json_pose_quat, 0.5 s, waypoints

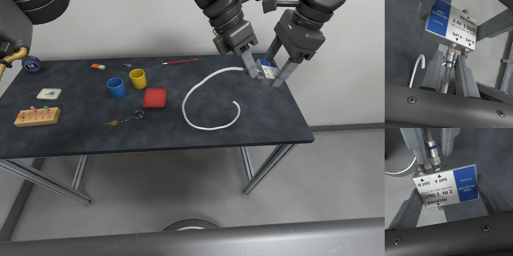R 491 -228 1044, -1 21 -98, 100 0 -1, 74. L 486 -171 1052, -24 -53 -81, -94 -8 33, 18. Camera 122 -4 1343, 57 -3 -82, -6 -100 0
{"right": {"position": [0.491, -0.228, 1.044], "rotation": [0.079, -0.705, -0.701, -0.074], "gripper": 0.074}, "left": {"position": [0.486, -0.171, 1.052], "rotation": [0.295, 0.729, -0.612, 0.081], "gripper": 0.018}}

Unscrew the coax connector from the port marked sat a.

{"right": {"position": [0.491, -0.228, 1.045], "rotation": [0.079, -0.705, -0.701, -0.075], "gripper": 0.065}, "left": {"position": [0.485, -0.173, 1.052], "rotation": [-0.068, 0.487, -0.763, 0.419]}}
